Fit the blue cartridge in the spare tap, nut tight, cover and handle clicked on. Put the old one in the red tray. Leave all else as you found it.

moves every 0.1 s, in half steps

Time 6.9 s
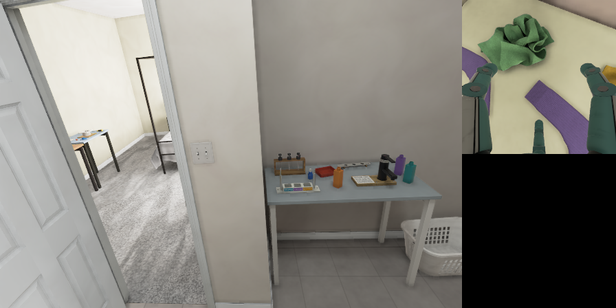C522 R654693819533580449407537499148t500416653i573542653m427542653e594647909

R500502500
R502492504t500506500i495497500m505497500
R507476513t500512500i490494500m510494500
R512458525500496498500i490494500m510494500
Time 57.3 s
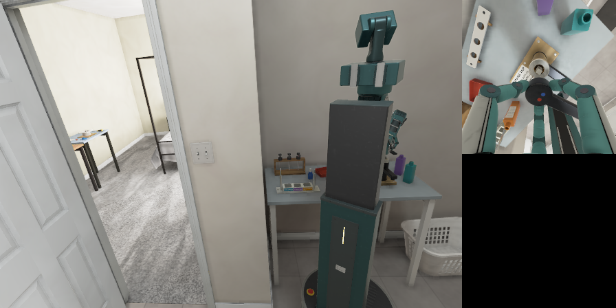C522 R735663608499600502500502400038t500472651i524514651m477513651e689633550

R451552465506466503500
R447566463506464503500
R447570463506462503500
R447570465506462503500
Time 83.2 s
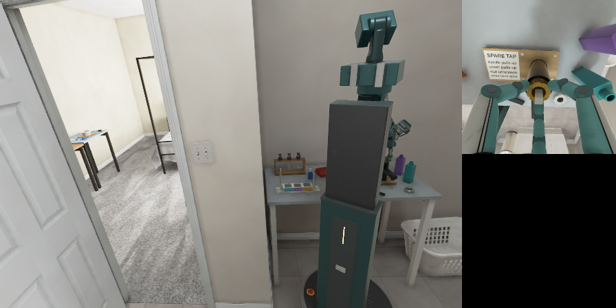C522 R739683611501600500586500449037t500473652i523513652m476514652e704615560

R500502498498512500500t500498499i502501499m499501499
R500502498498566500500t500498500i502501500m498501500
R498500498500600500500t500497500i503502500m497502500
R498498498502612500500t500497500
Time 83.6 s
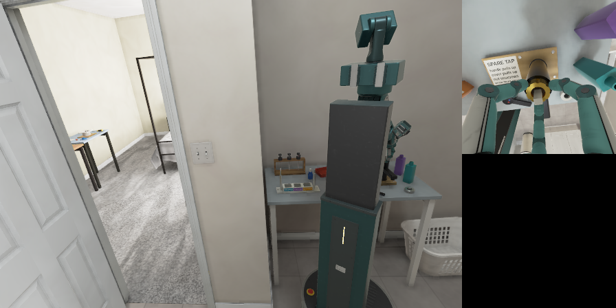C522 R740684611500600499563499423042t500470651i525514651m475515652e699623556

R498500500502614498500i502501500
R498502500500614500500t500499500i502501500m498501500
R498500502500612500500t500502501i497499501m503498500
R500500502500612500500
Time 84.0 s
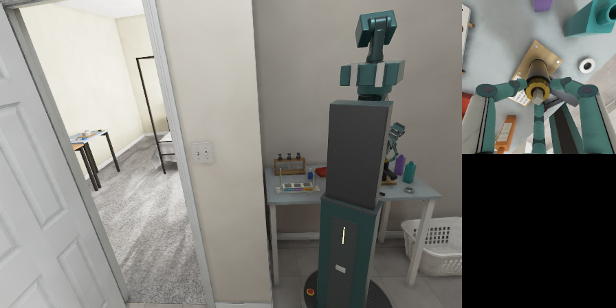C522 R739684610500600499486499401046t500468652i527516652m473516652e688633550

R500500502502588498500t500503501
R498500502502546498500t500504500i497498500m503498500
R498500500500488500500t500505500m499500500
R500500500498432500500t500507498i491495497m508495497
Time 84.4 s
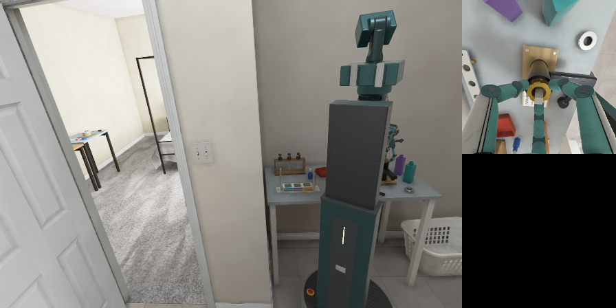C522 R739684611500600500454500411039t500472652i524514653m476514652e684635549

R500500498498398500500t500514494i481489490m518489491
R500502500500388502500t500515493i480488489m520488490
R500500500500386502500t500517493i479488489m520488490
R500500500500386502500t500517493i478487489m521488490
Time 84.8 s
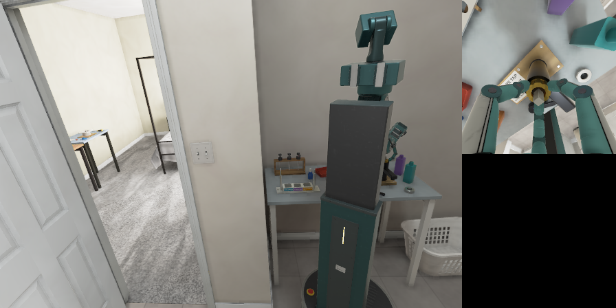C522 R739684611500600499528499404034t500474652i521512651m478513651e693629552

R500500500500386500500t500509497i489493496m511494496
R500500500500386500500t500499500i499500500m500500501
R500500500500412502500i501500500m499501500
R498500500500456502500t500499500i501501500m499501500
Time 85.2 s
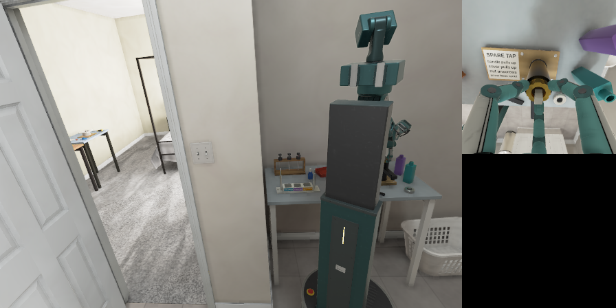C522 R739684611500600500587499450038t500472652i523513652m476514652e704615561

R500500500500510500500t500498499i501501499m498501499
R500500498500564500500t500497500i502501500m498501500
R500500498500598500500t500495500i505503500m495503500
R498500498500610500500m496502501
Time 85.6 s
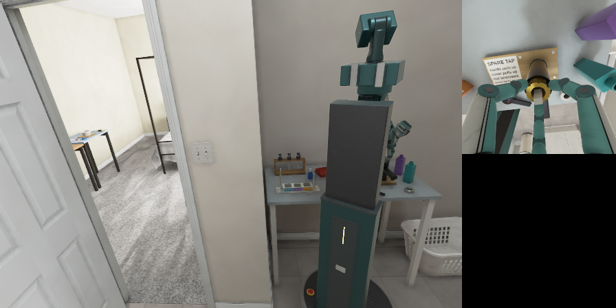C522 R740684611500600499565499424043t500469652i525514652m474515652e700623556

R498500500500612498500i504502501
R498500500500612498500
R498500502502614498500t500504500i496498500m504498500
R498500502502614500500t500504501
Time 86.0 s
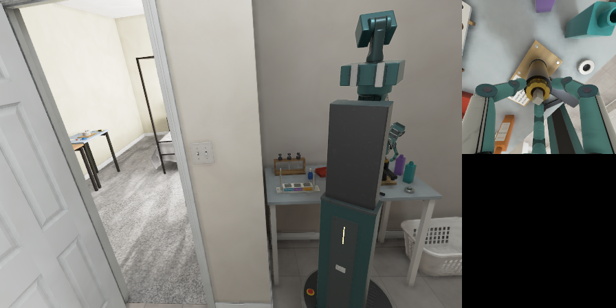C522 R739684610500600499489499401049t500467652i528516653m472516652e688633550

R498500502502592500500i495497500
R500498502502548498500t500504500i496498500m504498500
R500500500500494500500t500503499i497498499m503498499
R500502498498438500500t500512496i486492494m514492495
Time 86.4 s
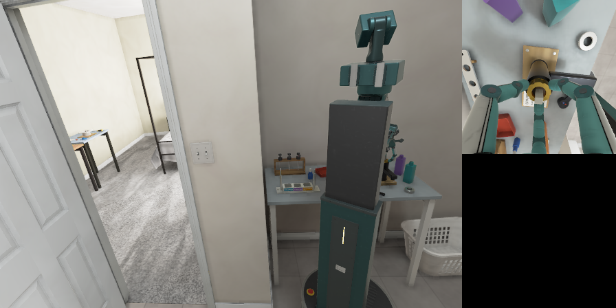C522 R739684611500600500453500412039t500472652i524514653m476514652e684635549

R500502498498402500500t500518492i477487487m523487488
R500500500498388502500t500519492i477487487m523487488
R500500500500386502500t500517493i479488489m521488489
R500500500500386502500
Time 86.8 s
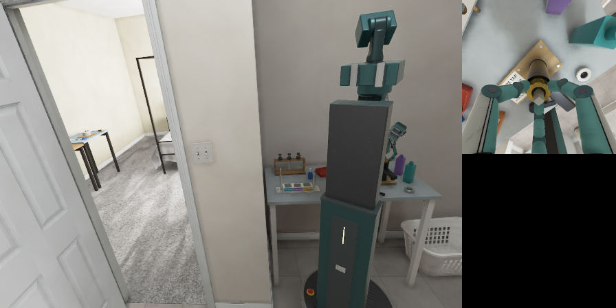C522 R739684611501600499526499403034t500474651i522513651m478513651e693630552

R500500500500386502500t500509497i488493495m512493495
R500500500500386502500t500501500i499499500m501499500
R500500500500406502500t500499500i501500500m499500500
R500500500500450502500t500499500i501501500m499501500
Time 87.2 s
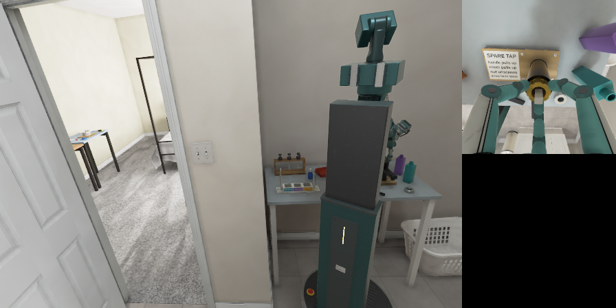C522 R739684611500600500586499449037t500472652i523513652m477513652e704615560

R500500500500506500500t500498500i501501500m499501500
R500500498500562498500t500498500i502501500m498501500
R500500498500598498500t500495500i505503500m495503500
R498500498500612500500t500495500
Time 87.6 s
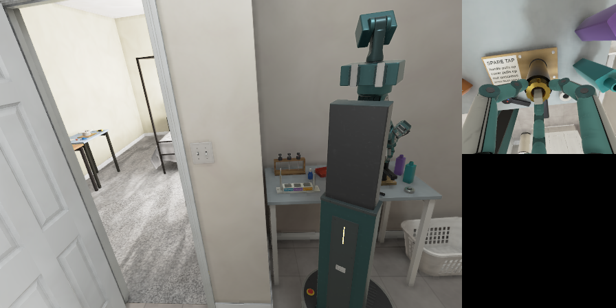C522 R740684610501600499565499424043t500469652i525515652m474515652e700623556

R498500500502614500500t500496500
R498500502502614500500t500499500i502501500
R498500502500614498500t500504500i497498500m504498500
R498500502500614498500m504498500
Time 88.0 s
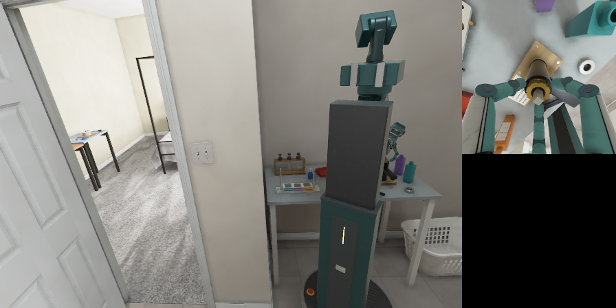C522 R739684610500600499488499401049t500467652i528516652m471516652e688633550

R498500502502592498500t500504500
R500498502502548500500t500504500i497498500m504498500
R500500500500514500500t500504500i497498500
Rt500502499m503499499
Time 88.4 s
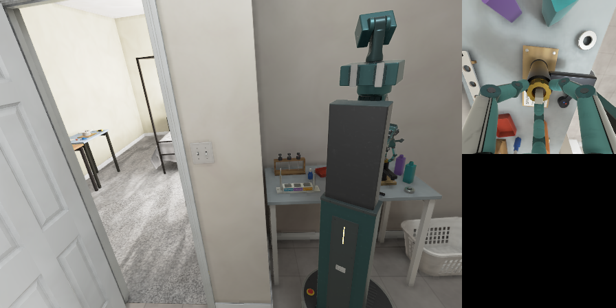C522 R739683611500600500449500414039t500472652i524514652m476514652e684635549

Rt500510496i486492494m514492494
Rt500519492i476486487m524486487
Rt500521490i474485484m527484484
R500500500t500521490i474485484m527484484
R498500498t500516493i480488489m521488489
Rt500513495i482490491m519489491
Rt500516493i480488489m521488489
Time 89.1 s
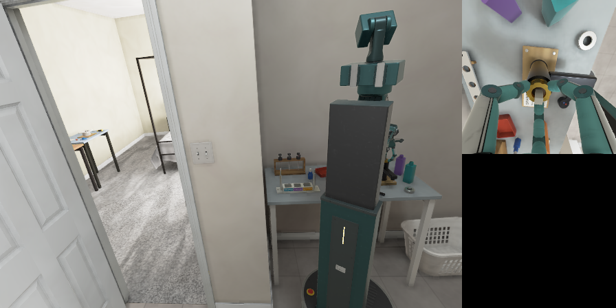C522 R739684611500600500449500414034t500474651i522512651m478513651e684636549

Rt500518492i477487487m524486487
R500500500500496500500m525486486
R498500498498460500500
R498500498498416502500t500516493i479488489m522487488
R500502498500392502500t500513495i483490492m517490492
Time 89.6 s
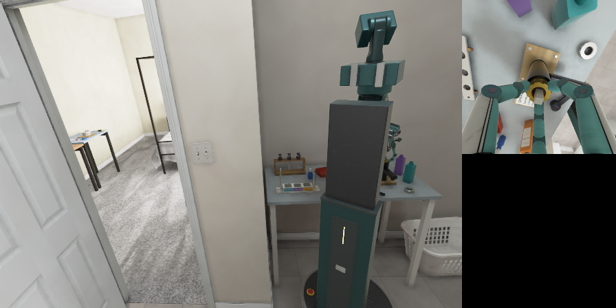C522 R739684611501600499475499403034t500474651i522512651m478513651e687634550

R500502498500386502500t500515494i481489490m520488490
R500502498500386500500t500517493i478487488m522487488
R500502498500386502500t500515494i481489490m519489490
R500502498498386502500t500506498i493496497m508495497
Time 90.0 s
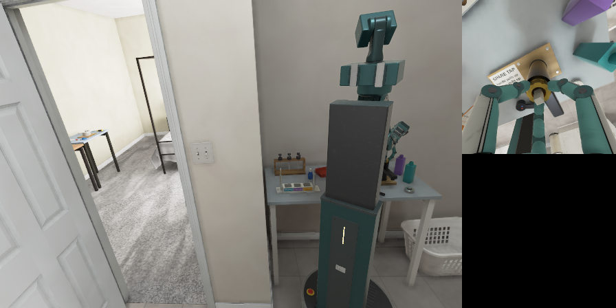C522 R739684611501600500554499416034t500474651i522513651m478513651e697625554

R500502498498392502500t500499500i501500500m499500500
R498500498500428502500t500499500
R498500498500476502500t500498500i501501500m499501500
R500500498500534500500t500498500i501501500m498501500
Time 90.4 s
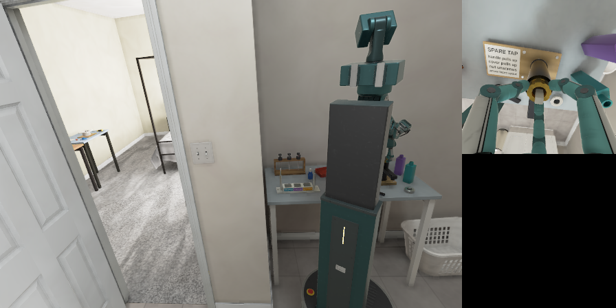C522 R739684611500600500589500454038t500472651i524514652m476514652e705614561

R500500500500584500500t500496500i503502500m496502500
R500500500500608500500t500496500
R498498500500614500500t500498500m498501500
R498498500500614500500t500499500i502501500m498501500
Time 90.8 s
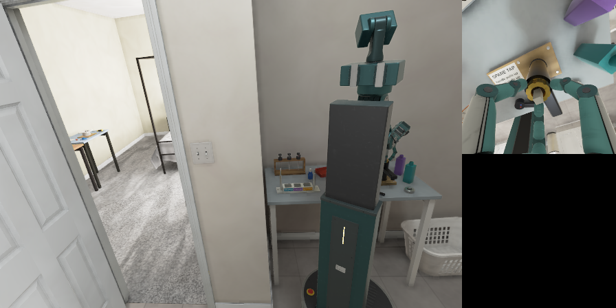C522 R739684610500600499539499408046t500468652i527515652m473516652e695628553

R498500500500614498500t500500501i499500501m500500501
R500500502500612498500t500503501i497498501m503498501
R498500502502608498500m503498501
R498500502502572500500t500505500i496498500m504498500
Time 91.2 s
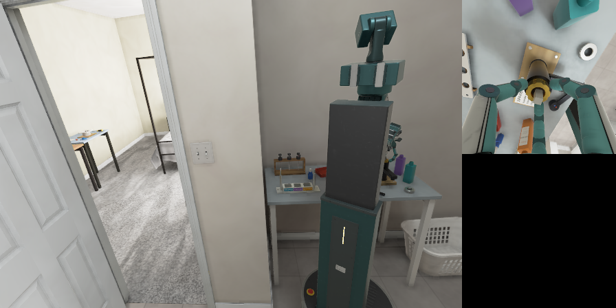C522 R739683610500600499460499408042t500470653i525514653m474515653e685635549

R498500502500524500500t500502499i497498499m503498499
R500500500498464500500t500511496i487492494m513492494
R500502498500416500500t500516494i480488490m520489490
R502500498500392502500t500513495i484490492m515491493
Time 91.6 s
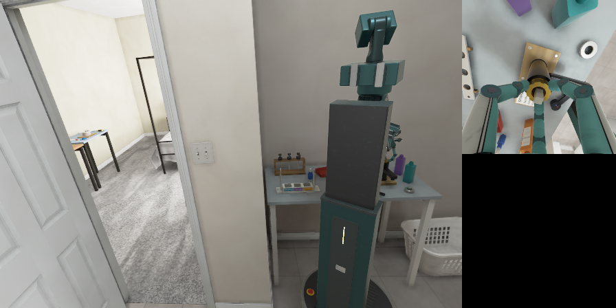C522 R739684611500600499475499403035t500473652i522513652m478513651e687634549

R500500500500386502500t500514494i482490491m517490492
R500500500500386500500t500516494i481489490m518489491
R500500500502386502500t500513495i483490492m516491493
R500500500500386502500t500505499i493496498m506496498
